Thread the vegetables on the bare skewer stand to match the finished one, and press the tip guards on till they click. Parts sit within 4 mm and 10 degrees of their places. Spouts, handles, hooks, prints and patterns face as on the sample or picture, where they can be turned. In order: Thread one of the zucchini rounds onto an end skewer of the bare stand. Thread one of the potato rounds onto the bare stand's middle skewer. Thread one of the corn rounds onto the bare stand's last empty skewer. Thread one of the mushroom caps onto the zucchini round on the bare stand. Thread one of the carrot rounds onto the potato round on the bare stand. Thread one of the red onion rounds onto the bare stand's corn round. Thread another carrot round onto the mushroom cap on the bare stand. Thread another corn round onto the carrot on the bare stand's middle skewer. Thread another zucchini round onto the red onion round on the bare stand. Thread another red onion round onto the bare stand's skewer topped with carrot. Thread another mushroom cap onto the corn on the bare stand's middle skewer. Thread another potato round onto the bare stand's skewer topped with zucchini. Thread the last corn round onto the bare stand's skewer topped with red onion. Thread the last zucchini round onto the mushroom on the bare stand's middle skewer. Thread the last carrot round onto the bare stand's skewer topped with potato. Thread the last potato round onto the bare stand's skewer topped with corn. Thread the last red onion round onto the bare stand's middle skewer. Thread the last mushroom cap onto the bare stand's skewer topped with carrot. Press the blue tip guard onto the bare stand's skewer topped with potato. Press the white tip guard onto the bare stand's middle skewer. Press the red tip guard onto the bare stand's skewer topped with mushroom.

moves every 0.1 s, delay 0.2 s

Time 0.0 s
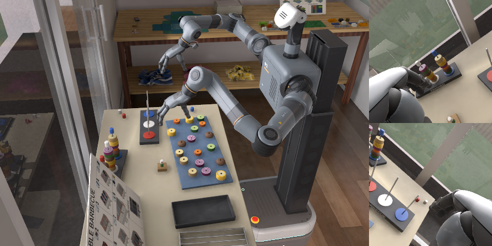C537 R483720654500600499401500485096t517487622i529606624m506607625r482607621e566686724 L487720551500600500599500515096t517513622i529394623m506393625r482393621e571707494

hold
R500498500 L500498500
R500493500e500493500 L500493500e500493500
R500486500e500485500 L500486500e500486500
R501480500e500480500 L501480500e500480500
R501475500e500479500 L501476500e499478500
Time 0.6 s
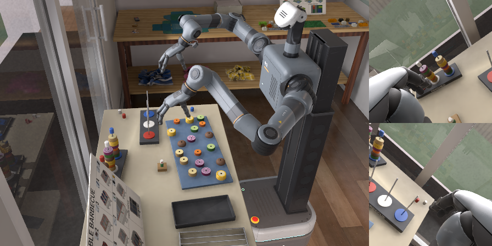C537 R483718654500600499401500485096t517487622i529606624m506607625r482607621e566685724 L487718551500600500599500515096t517513622i529394623m506393625r482393621e570706494

R500475500e499480499 L500475500e499479501
R500477500e499480500 L500477500e499479501
R500480500e500479500 L500479500e500478500
R500480500e500479500 L500480500e501479500
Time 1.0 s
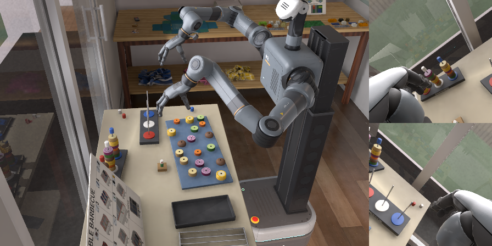C537 R483707654500600499401500485096t517487622i529606624m506607625r482607621e566676724 L487708551500600500599500515096t517513622i529394623m506393625r482393621e570697494

R500478500e500478500 L500479500e500479500
R500478500e500478500 L500478500e500478500
R500480500e500479500 L500479500e500479500
R500480500e500479500 L500479500e500479500
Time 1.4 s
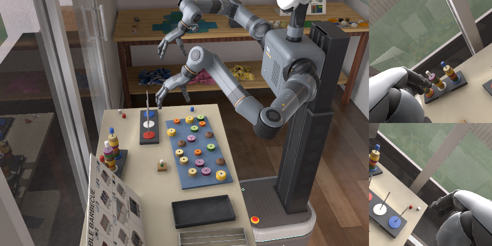C537 R483698654500600499401500485096t517487622i529606624m506607625r482607621e566666724 L487698551500600500599500515096t517513622i529394623m506393625r482393621e570688494

R500478500e500478500 L501479500e500479500
R501479500e500479500 L501479500e500479500
R501483500e501480501 L500483500e501480499
R500490500e501484500 L500490500e502486499
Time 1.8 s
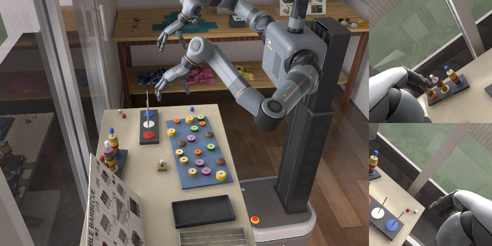C537 R483688654500600499401500485096t517487622i529606624m506607625r482607621e566657724 L487689551500600500599500515096t517513622i529394623m506393625r482393621e570678494

hold
hold
hold
hold
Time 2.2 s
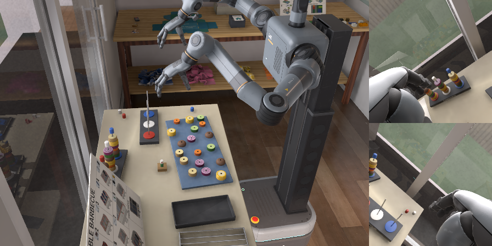C537 R483685654500600499401500485096t517487622i529606623m506607625r482607621e566651724 L487686551500600500599500515096t517513622i529394623m506393625r482393621e571672494

hold
B500500499
B498500491
B494500479
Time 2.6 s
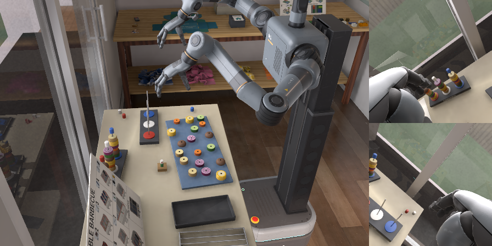C537 R483685654500600499401500485096t517487622i529606624m506607625r482607621e566651724 L487685551500600500599500515096t517513622i529394623m506393625r482393621e571672494

L500499502 B490500464
R503499503 B487501452
B485501441
B483501434
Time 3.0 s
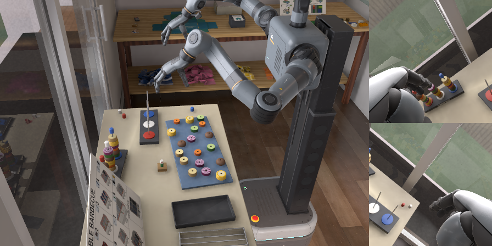C537 R489685664500600499400500492096t517487622i529606623m506607625r482607621e575651728 L485686562501600500600499508096t517513622i529394623m506393625r482393621e567672498

R501499501 L501499501 B481501429
B480501426
B479502424
L501499500 B479502425
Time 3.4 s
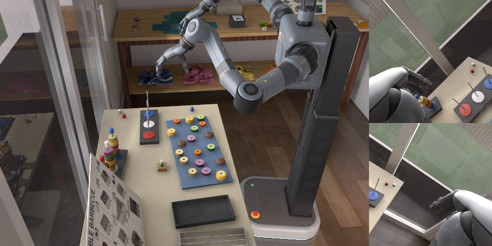C537 R512685693500600499401500512096t517487622i529606623m506607625r482607621e607651736 L487685593501600500599499487096t517513622i529394623m506393625r482393621e554672512

B481501429
B483501437
B485501444
B487501453
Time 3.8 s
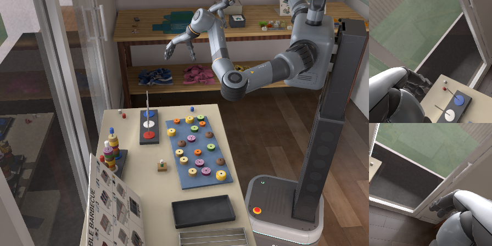C537 R543685717499600499406500534096t517487622i529606623m506607625r482607621e645650738 L496685625500600499594500466096t517513622i529394623m506393625r482393621e543672532

R499500498 L499500498 B490501465
R499500499 B494500478
R498500499 L499501498 B498500491
R496500499
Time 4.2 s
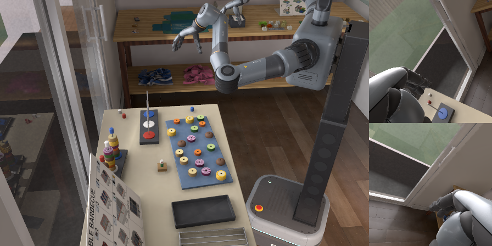C537 R563685727499600499411500546096t517487622i529606623m506607625r482607621e670650735 L505685642500600499589500454096t517513622i529394623m506393625r482393621e538672546

hold
R499500499
L501499500
hold
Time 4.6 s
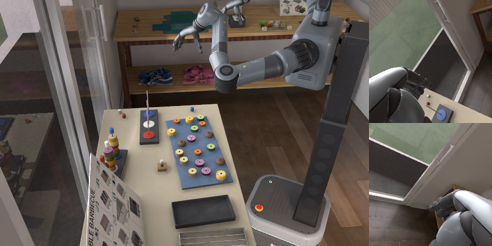C537 R562685728500600499412500547096t517487622i529606623m506607625r482607621e672651734 L504686643500600500588500453096t517513622i529394623m506393625r482393621e538672547

L501499500
hold
hold
hold
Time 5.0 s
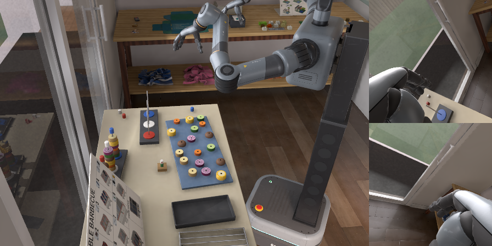C537 R563685728499600499412500547096t517487622i529606623m506607625r482607621e672651734 L505685643500600500588500453096t517513622i529394623m506393625r482393621e538672547

Lr501507501
Lr503532498
Lr505561475
Lr504557450
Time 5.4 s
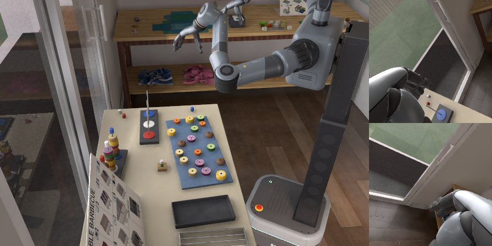C537 R563685728500600499412500547096t517487622i529606623m506607625r482607621e672651734 L505685643500600500588500453096t517513622i529394623m506393625r482397622e538672547

Lr502533453
hold
Lr500501492
Lr500500495
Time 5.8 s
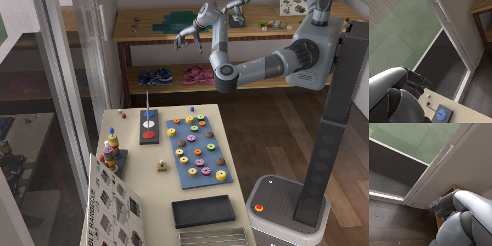C537 R563685728500600499412500547096t517487622i529606623m506607625r482607621e672651734 L505685643500600500588500453096t517513622i529394623m506393625r487460574e538672547

L500504498t500495501i500504501m500505500r500499496
L501512494t500490502i499510501m500511500
L502523488500498500500t500487502i499511501m500512500
L503536480500495500500t500488501i499512500m500512500
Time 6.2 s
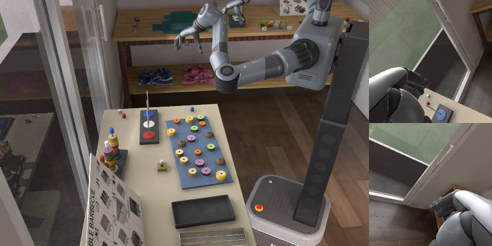C537 R563685728500600499412500547096t517487622i529606623m506607625r482607621e672651734 L505687642500600500588500453096t517511622i529397624m506396625r487460568e538673547

L504545475500492500500i499511500m500512500
L504548473500491500500i499511500m500512500
L504548472500491500500i499512500m500512500
L505548472500490500500t500498498i500505500m500505500e518510474
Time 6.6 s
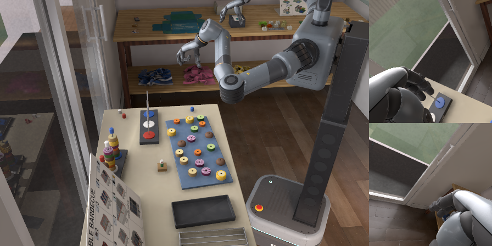C537 R563685728500600499412500547096t517487622i529606623m506607625r482607621e672651734 L506703633500600500592500461068t517497626i527412625m506412625r487460567e542679538

L505547472500490500500t500492499i500505500m500505500
L504547473500491500500t500490500i500503500m500504500
L504548473500491500500t500494500i500501500m500501500
L504549474499490500500t500497500i500504500m500503500r500500499
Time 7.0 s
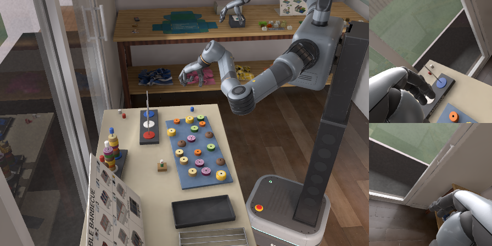C537 R563685728500600499412500547096t517487622i529606623m506607625r482607621e672651734 L508724621500600500597500475055t517492624i526421625m506420625r487460567e550684526

L504550476499490500500i500501500m500501500
L504550478500491500500m500501500e515513492
L503549481500491500500t500495500i500502500m500502500e513513495
L502544485500492500500t500498500i500499500m500499500e510515499
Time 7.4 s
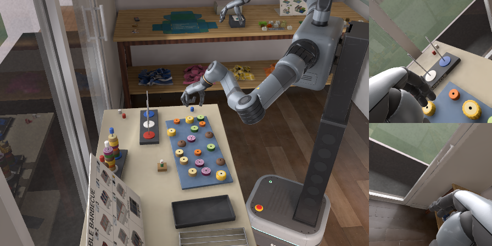C537 R563685728500600499412500547096t517487622i529606623m506607625r482607621e672651734 L509745610501600500599499489047t517487624i526424625m506423625r487460566e558690520

L502535491500495500500t500498500i500501500m500501500
L501523496t500499500i500499500m500499500r500500501
L500513499500499500500
hold
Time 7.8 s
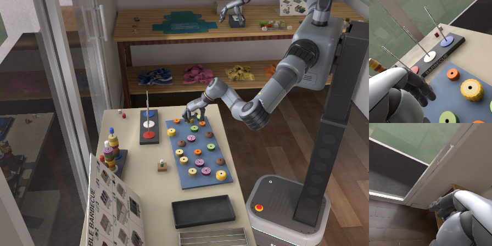C537 R563685727500600499412500547096t517487622i529606623m506607625r482607621e672651734 L510763605501600500600499499044t517485624i526424625m506424625r487460566e563696519

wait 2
L500500500
L500501500
L501509501
L501517502501500501500
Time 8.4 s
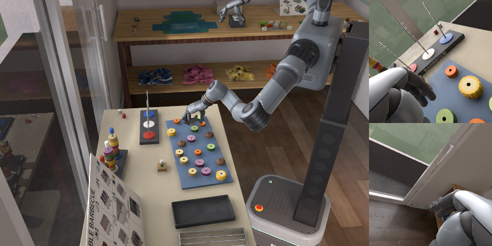C537 R563685728500600499412500547096t517487622i529606623m506607625r482607621e672651734 L510765605501600500600499499044t517484624i526423625m506423625r487460567e563698519

L501520501
L500519500t499498500i500503500m500502500
L500515500t499495500i499505500m500505500
L500510500i499505500m500505500
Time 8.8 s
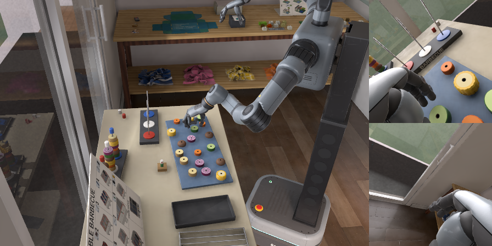C537 R563685728500600499412500547096t517487622i529606623m506607625r482607621e672651734 L510771605500600501600500499044t517484624i526423625m506423625r487460567e565701521

L500505500t500495500i499506500m500505500
Lt500495500i499506500m500505500
Lt500501500i500501500m500505500
Lt501498499i500502499m500501499
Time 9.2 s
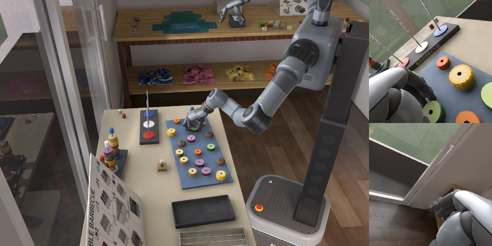C537 R563685728500600499412500547096t517487622i529606623m506607625r482607621e672651734 L510776605500600501600500499035t516480624i526428625m506428625r487460567e565703522

Lt501493499i500504499m500501499r500500498
L500501500i500503499r500500497
L500500500t500494500
L500492500r500500497
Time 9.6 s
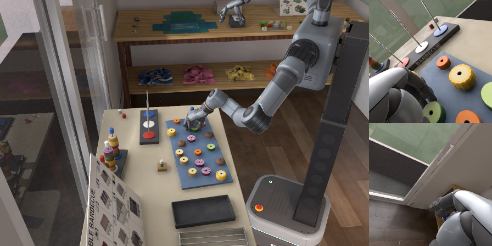C537 R563685728500600499412500547096t517487622i529606623m506607625r482607621e672651734 L510776605500600501600500499034t517480623i526430625m506430624r487460567e565703522

L499482501t501495499r500500497e495490497
L491469505i500504500r500500497e489486499
L481461509
L470462515t501494499r500499498
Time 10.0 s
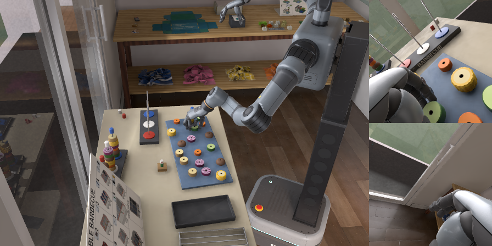C537 R563685728500600499412500547096t517487622i529606623m506607625r482607621e672651734 L510772605500600501600500499033t516479624i526430625m506430624r487460563e565701521

L461468520500501500500m500502499
L456472522r500499498
L455474523e477494530
L456475523500500500500t500494499i500504499m500502500e477492532
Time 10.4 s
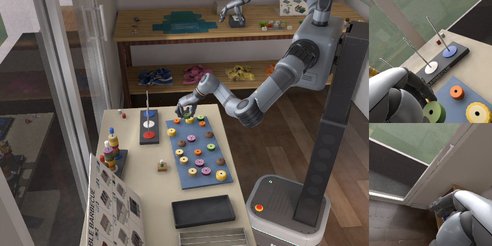C537 R563685727500600499412500547096t517487622i529606623m506607625r482607621e672651734 L498757611500600501600500499033t517479624i526430625m506430624r487459560e557697526

L457475523e479492534
L457475523e480491536
L456474523
L456475524500501501500
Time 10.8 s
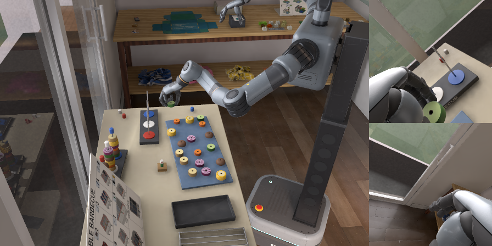C537 R563685728500600499412500547096t517487622i529606623m506607625r482607621e672651734 L479746622501600501600499498033t516479623i526430625m506430624r487458559e547694540

L458476524
L463479522
L469483519
L480494513
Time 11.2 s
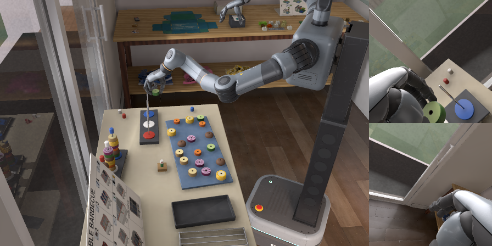C537 R563685728500600499412500547096t517487622i529606623m506607625r482607621e672651734 L460735632501600500600499497032t516479623i526430625m506430625r487458559e540689559

L490504506
L497506501
L499502499
hold
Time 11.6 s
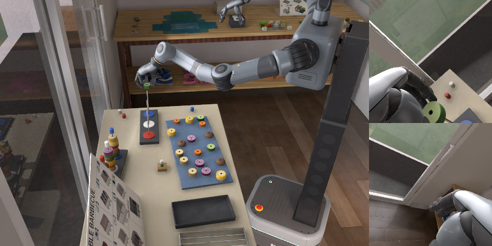C537 R563685728500600499412500547096t517487622i529606623m506607625r482607621e672651734 L450732639500600500600500497032t516479623i526430625m506430625r487458559e538685572

hold
L500506500
L499511500
L499511500
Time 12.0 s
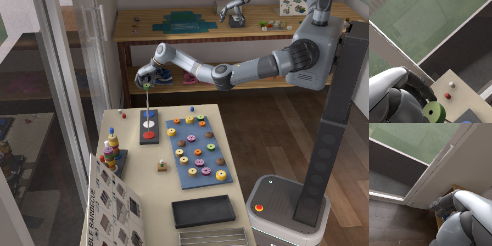C537 R563685728500600499412500547096t517487622i529606623m506607625r482607621e672651734 L450732639500600500600500497032t516479623i526430625m506430625r487458559e539685572

L500508500
L501506500
L501505500
hold
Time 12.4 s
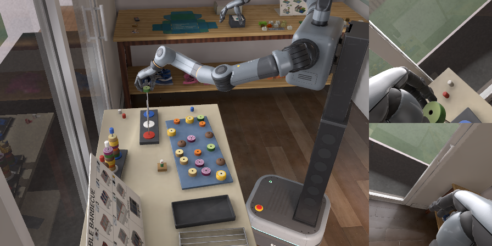C537 R563685728500600499412500547096t517487622i529606623m506607625r482607621e672651734 L450737639500600500600500497032t516479623i526430625m506430625r487458559e539686573

hold
hold
L499501499t501497500i500502500m500501500
L499500499t500499500i500499500m500500501
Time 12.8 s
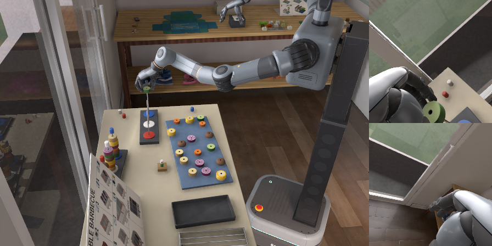C537 R563685728499600499412500547096t517487622i529606623m506607625r482607621e672651734 L450737639499600500600501497032t516479623i526430625m506430625r487458559e539687573

Lt500501500m500499500
Lt500501500i500498500m500498500
Lt500502500i500498500m500497500
L500499500t500503500i500497500m500496500
L500495500t500505500i501494500m500495500r500501503
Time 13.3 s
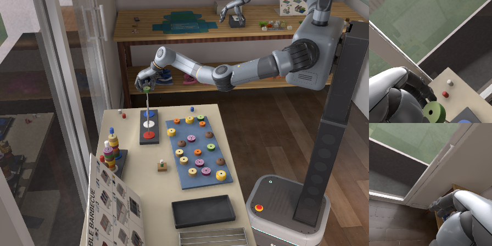C537 R563685728500600499412500547096t517487622i529606623m506607625r482607621e672651734 L450737639500600500600500497035t516481624i526429625m506429625r487458559e539687573

L500489500t501504500i500495500r500501505
L500484501t501501500i500497500r500501506
L501482502t501495500i500505500m500504500r500500505e496490498
L501489502t500489500i499511500m500510500
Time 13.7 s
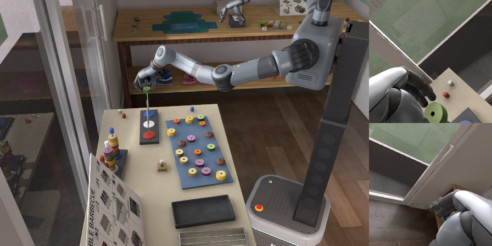C537 R563685728500600499412500547096t517487622i529606623m506607625r482607621e672651734 L450735639500600500600500497045t516485624i526423625m506424625r487459561e539686573

L500497501t500487500i499513500m500513500
L500502500t500489500i499507500m500511500
Lt500497500i499506499
L500502500t500497500
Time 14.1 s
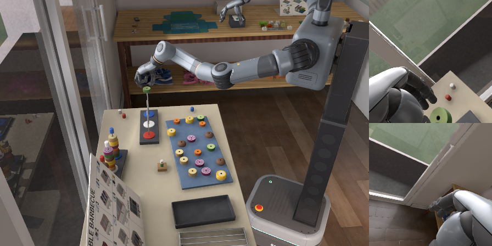C537 R563685728500600499412500547096t517487622i529606623m506607625r482607621e672651734 L450730640500600500600500497027t517476624i525432625m506432625r487459566e538684572

Lt500501500i500502500
L500502500t500496499i500502500m500503499r500500499
Lt500498500i500501500m500500499r500501500
L500502499t500497499m500501499
